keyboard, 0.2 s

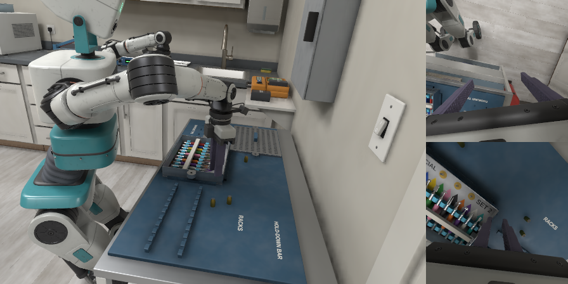R 42 456 777, 0 100 0, 38 0 -92, 28. L -222 373 1357, 0 100 0, -22 0 98, 128. Base. Camera 533, 3 42 91, 100 -7 0

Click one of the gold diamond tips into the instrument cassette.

R> d20 s40 i1 e14
